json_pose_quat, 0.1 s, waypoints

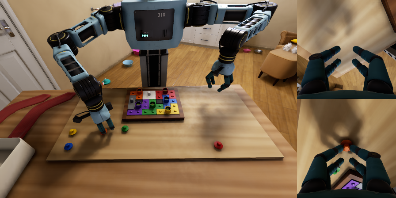R 526 -225 39, -2 4 -100, -85 -53 0, 12, tips 19 -14 131, 19 15 131, -19 14 131, -19 -14 131. L 356 293 118, -3 3 -100, -68 -73 0, 28, tips 19 22 131, 19 -22 131, -19 -22 131, -19 22 131. Base. Camera 881 -23 522, -74 -3 -67, 0 100 -4
{"right": {"position": [0.526, -0.225, 0.039], "rotation": [0.011, -0.874, 0.486, 0.018], "gripper": 0.012, "thumb": [0.019, -0.014, 0.131], "index": [0.019, 0.015, 0.131], "middle": [-0.019, 0.014, 0.131], "ring": [-0.019, -0.014, 0.131]}, "left": {"position": [0.356, 0.293, 0.118], "rotation": [0.007, -0.930, 0.366, 0.019], "gripper": 0.028, "thumb": [0.019, 0.022, 0.131], "index": [0.019, -0.022, 0.131], "middle": [-0.019, -0.022, 0.131], "ring": [-0.019, 0.022, 0.131]}, "base": [0.000, 0.000, 0.000]}

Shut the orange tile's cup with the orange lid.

{"right": {"rotation": [0.013, -0.873, 0.487, 0.021], "gripper": 0.009, "thumb": [0.019, -0.013, 0.131], "index": [0.019, 0.014, 0.131]}, "left": {"rotation": [0.006, -0.930, 0.366, 0.022], "thumb": [0.019, 0.023, 0.131], "middle": [-0.019, -0.021, 0.130]}}
